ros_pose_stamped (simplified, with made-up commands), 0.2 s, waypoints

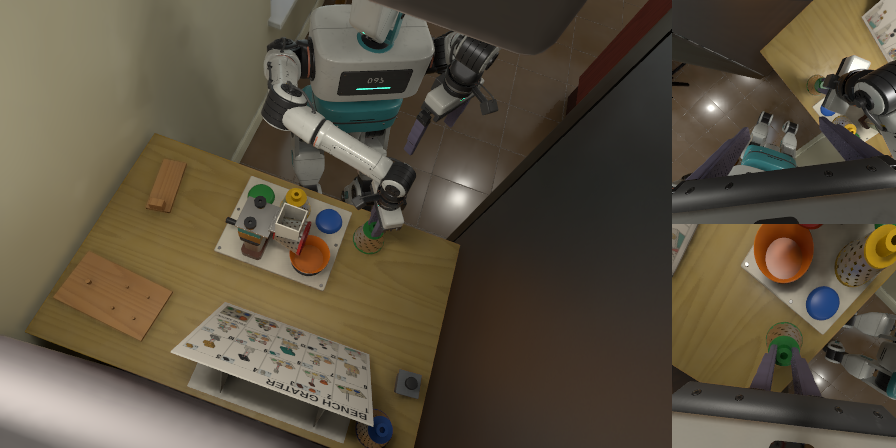R 524 -48 115, 1 1 -100, -100 -3 -1, 26. L 401 61 359, 0 0 -100, 50 -87 0, 128. Base. Camera 944 -368 1171, -38 18 -91, 17 98 13
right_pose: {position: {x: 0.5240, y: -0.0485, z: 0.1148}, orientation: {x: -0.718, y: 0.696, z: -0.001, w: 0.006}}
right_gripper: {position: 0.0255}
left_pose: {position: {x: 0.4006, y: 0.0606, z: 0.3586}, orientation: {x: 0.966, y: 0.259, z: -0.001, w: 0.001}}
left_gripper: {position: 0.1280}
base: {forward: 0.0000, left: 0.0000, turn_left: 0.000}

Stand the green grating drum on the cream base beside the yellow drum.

right_pose: {position: {x: 0.5056, y: -0.0789, z: 0.1462}, orientation: {x: -0.718, y: 0.696, z: 0.000, w: 0.005}}
right_gripper: {position: 0.0165}
left_pose: {position: {x: 0.4003, y: 0.0603, z: 0.3588}, orientation: {x: 0.966, y: 0.259, z: -0.001, w: 0.001}}
base: {forward: 0.0003, left: 0.0000, turn_left: 0.000}
